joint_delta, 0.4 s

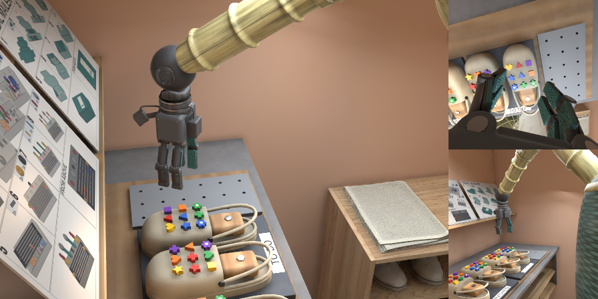R joints 144 -6 -12 92 15 -54 0, 804 -277 218, 0 0 -100, -28 -96 0, 70. Torso joints 606. Camera 657 692 870, 4 -85 -52, -100 -5 0

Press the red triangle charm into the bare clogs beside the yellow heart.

done
